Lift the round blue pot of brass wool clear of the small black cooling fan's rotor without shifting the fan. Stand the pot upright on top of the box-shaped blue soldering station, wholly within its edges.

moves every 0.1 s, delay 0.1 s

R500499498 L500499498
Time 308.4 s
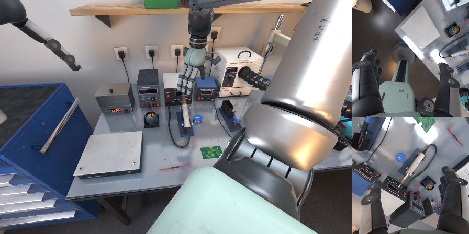C543 R522572382500600501437500422126t500425645i523574647m500574647r477574647e570489324 L433530311500600500563500578126t500576645i523426647m500426647r477426647e454475224

R496501498501501501500t500503500i500496500m500496500r500496500
R489503497502503501500t500507500i500493500m500493500r500493500
R477508496503506503500t500510500i500491500m500491500r500491500
R465514494504508505500t500510500i500490500m500490500r500490500
R456520494505510506500t500509499i500490499m500490499r500490499
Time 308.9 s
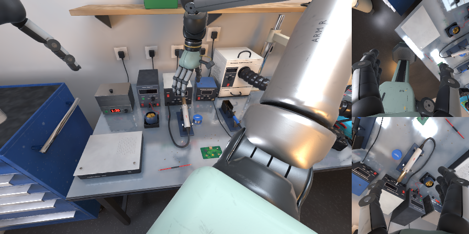C543 R514575382497600504432501427114t500433646i523565647m500565647r477565647e571491325 L433529311500600500563501578126t500576645i523426647m500426647r477426647e454475225

R452522494506511506500t500507499i500496499m500496499r500496499
R451525495506512507500t500506500i500497500m500497500r500497500
R452527495506512507500t500498500i500498500m500498500r500498500
R455530497506511507500t500506502i500492501m500492501r500492501
R457533499506511507500t500499500i500498500m500498500r500498500
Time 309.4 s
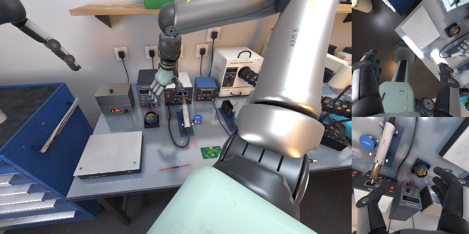C543 R489588380488598516418500442099t500440645i523556647m500556647r477556647e564497336 L433529311500600500563501578126t500576645i523426647m500426647r477426647e454475225

R464534502506511507500t500503499
R472534503506511507500t500506500i500498500m500498500r500498500
R483527504505509506500t500515500i500493500m500493500r500493500
R492519503503506504500t500499500i500501500m500501500r500501500
R497510502502503502500t500496499
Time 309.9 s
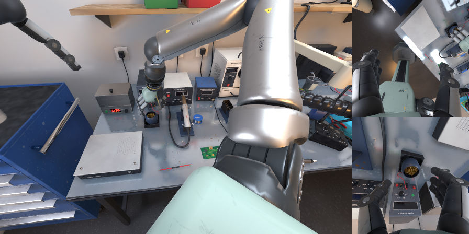C543 R473606382482594528409495459083t500449646i523550647m500550647r477550647e552503345 L433529311500600500563501578126t500576645i523426647m500426647r477426647e455475224

hold
hold
hold
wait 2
R501498498
hold
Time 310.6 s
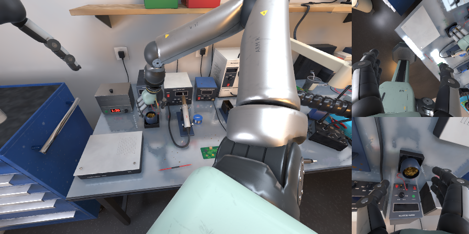C543 R473607383482594529409495460094t500443645i523554647m500554647r477554647e551504346 L433529311500600500563501578126t500576645i523426647m500426647r477426647e455475224

hold
Rt500502500
R499504500t500507500i500497500m500497500r500497500
R498510502t500510500i500493500m500493500r500493500
R496519505t500511500i500490500m500490500r500490500
R494525507i500489500m500489500r500489500
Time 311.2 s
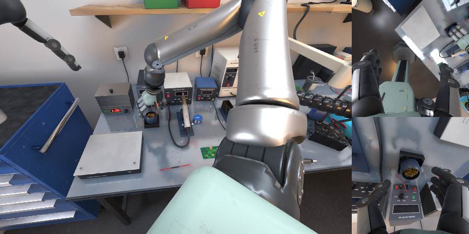C543 R473610383482594529409495460086t500448645i523552647m500552647r477552647e549505347 L433529311500600500563501578126t500576645i523426647m500426647r477426647e455475225

R494526506t500506500i500489500m500489500r500489500
R495523505t500504500i500489500m500489500r500489500
R497516503t500505500i500489500m500489500r500489500
R498509502t500507500i500495500m500495500r500495500
R500503501t500505500i500496500m500501500r500496500
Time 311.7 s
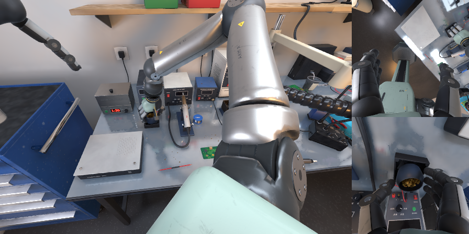C543 R470622387482594529409495460061t500457645i523535647m500536647r477535647e543511351 L433529311500600500563501578126t500576645i523426647m500426647r477426647e455475224

Rt500505499m500496499
R500501499t500511499i500495499m500491499r500495499
Rt500515497i500493498m500488498r500493498 L500500499
Rt500515498
Rt500517497i500493499m500484498r500494499
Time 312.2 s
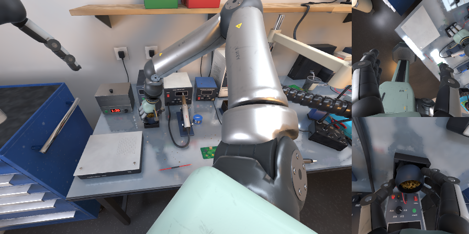C543 R469624388482594529409495460059t500460645i523530646m500537646r477529646e542512352 L433530311500600500563501578126t500576645i523426647m500426647r477426647e455475225

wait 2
R500492499t500517497m500485498
R500484499
R500470499
R501457499501501500500
R505449502500503500500
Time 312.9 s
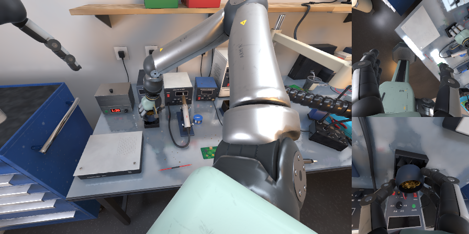C543 R470617387482594529409494460058t500460645i523530646m500537647r477528646e544509349 L433530311500600499563501578126t500576645i523426647m500426647r477426647e455475224

R510446506500505500500
R517450514500507500500
R524455521500509500500
R532467526500510500500
R537476531500511500500e515497493
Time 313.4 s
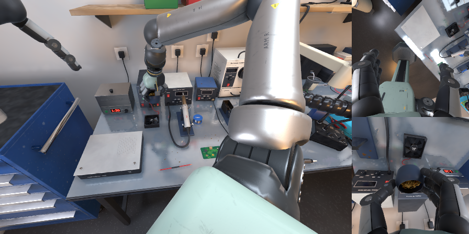C543 R479589395485594531404494472058t500460645i523530646m500537647r477528646e556500342 L433529311500600500563500578126t500576645i523426647m500426647r477426647e455475225

R540488533500511499500
R541494534501511499500
R542498534501511500500
R542499534501510500500
R543500535500510499500
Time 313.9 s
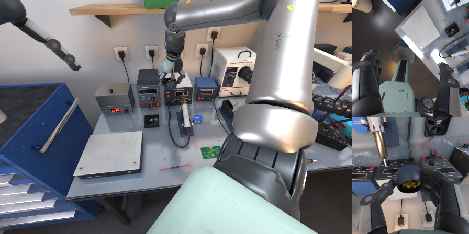C543 R498585412491594533401494490058t500460645i523530646m500537647r477528646e562502341 L433529311500600500563500578126t500576645i523426647m500426647r477426647e455475224

R542500534500511499500
R542501534501511499500
R543501535501511500500
R542501535501510500500
R543502535501509499500
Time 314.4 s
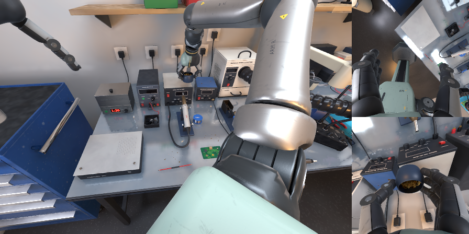C543 R522586431497594534401494509058t500460645i523530646m500537647r477528646e563507343 L433529311500600500563500578126t500576645i523426647m500426647r477426647e454475224

R543503534501506499500
R541504532501504500500
R536507529
R530510524
R520512514
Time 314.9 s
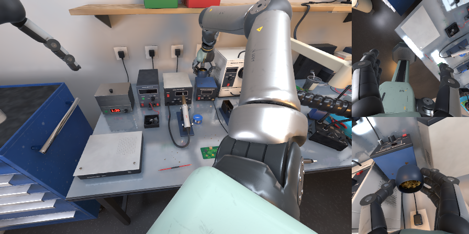C543 R544589450501594534402494520058t500460645i523530646m500537647r477528646e557514350 L433529311500600500563501578126t500576645i523426647m500426647r477426647e454475224

R509510505
R503505500
hold
hold
hold
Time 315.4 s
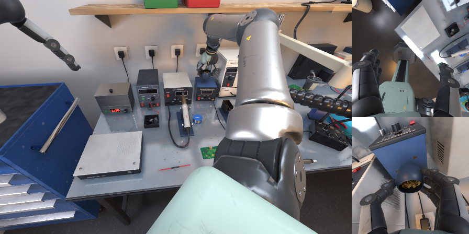C543 R549594455501594535402494520058t500460645i523530646m500537647r477528646e555519352 L433529311500600500563501578126t500576645i523426647m500426647r477426647e454475224

hold
hold
hold
R500498497
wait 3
R500504497
R501511497
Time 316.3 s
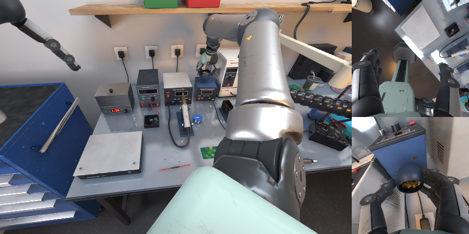C543 R549595455501594535402494520058t500460645i523530646m500537647r477528646e556519352 L433529311500600500563501578126t500576645i523426647m500426647r477426647e454475224

R501514498
R501514498
R501511498
R501506498
R500501498
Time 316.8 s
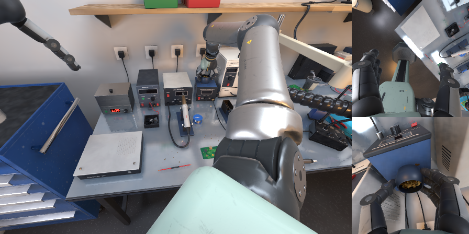C543 R549602455501594535402494520058t500460645i523530646m500537647r477528646e557522353 L433529311500600500563501578126t500576645i523426647m500426647r477426647e454475224

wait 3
Rt500509499i500497499m500492499r500498499
Rt500501500i500500501m500500501r500500501
Rt500499500i500501500m500501500r500501500
Rr500501500
Rt500499500i500501500m500501500r500501500
Ri500502500m500501500r500501500
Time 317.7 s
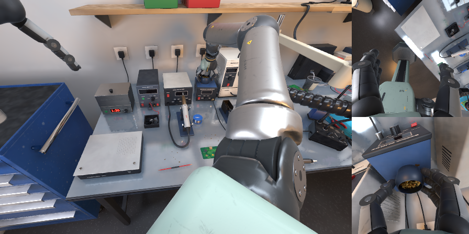C543 R549603455501594535402494520062t500458645i523531647m500538647r477530646e557522353 L433529311500600500563501578126t500576645i523426647m500426647r477426647e454475224

Rt500495500i500505500m500505500r500506500
Rt500491500i500512500m500508500r500514500
Rt500489500i500515500m500510500r500517500
Rt500494500m500506500r500512500
Rt500498500m500502500
Rt500501500
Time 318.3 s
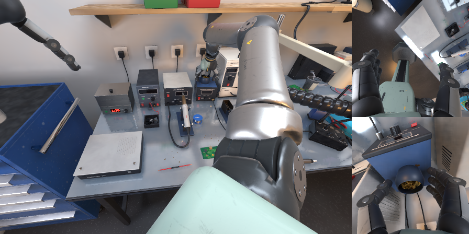C543 R549603455501594535402494520081t500449645i523545647m500548647r477546646e557522353 L433529311500600500563501578126t500576645i523426647m500426647r477426647e454475224

R500495496
R500489494
R500479489t500501500
R500468481
R499463472
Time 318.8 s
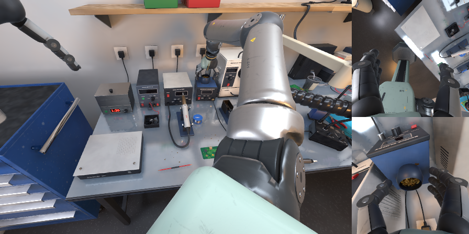C543 R549599452501594535402494520081t500450645i523547647m500548647r477547646e559519351 L433529311500600500563501578126t500576645i523426647m500426647r477426647e454475224

R498464462
R498470459e526480477
R498476462
R499484470
R499490479
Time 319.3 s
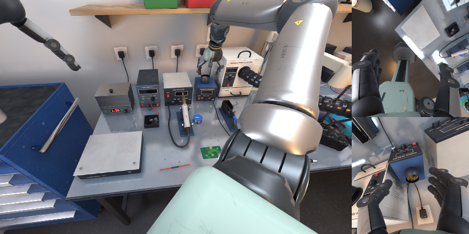C543 R548581434501593536402494520081t500450645i523547647m500548647r477547646e576508338 L433529311500600500563500578126t500576645i523426647m500426647r477426647e454475225

R500494488
hold
hold
R500498498
hold
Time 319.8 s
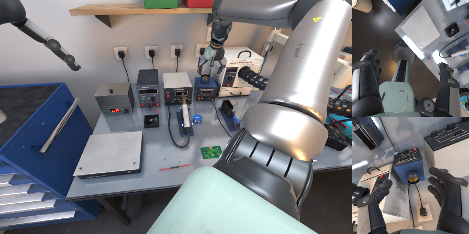C543 R548579430501594535402494520081t500450645i523547647m500548647r477547646e577507336 L433529311500600500563501578126t500576645i523426647m500426647r477426647e454475224

hold
hold
hold
hold
hold
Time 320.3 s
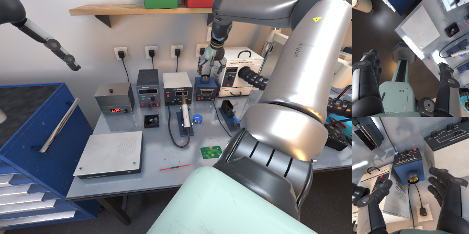C543 R548579430501594535402494520081t500450645i523547647m500548647r477547646e577507336 L433529311500600500563501578126t500576645i523426647m500426647r477426647e454475224

hold
hold
hold
hold
hold
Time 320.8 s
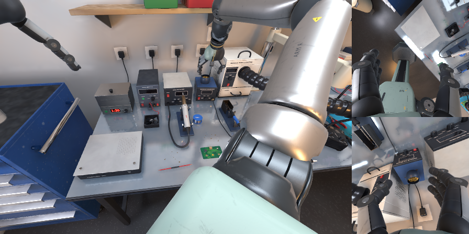C543 R548579430501594535402494520081t500450645i523547647m500548647r477547646e577507336 L433529311500600500563501578126t500576645i523426647m500426647r477426647e454475224

done
